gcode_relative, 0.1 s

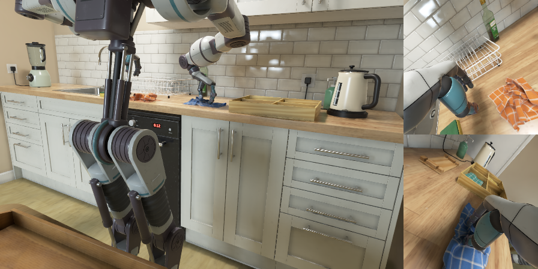R 718 85 938, 0 -2 -100, -1 -100 2, 36, tips 21 27 154, 30 83 159, 5 86 157. L 660 594 1073, 0 1 -100, -100 0 0, 45, tips 22 -25 153, 30 -91 154, 5 -91 155. Base. Camera -654 -606 1128, 86 45 -25, 47 -88 3

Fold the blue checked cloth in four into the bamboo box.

T1 G91 G1 X0.1 Y0.0 Z-1.0 A0.0 B0.0 C0.0 S85.9
T1 M100 (thumb) 0.3 1.7 -0.2
T2 G91 G1 X0.0 Y0.0 Z0.0 A0.0 B0.0 C0.0 S45.7
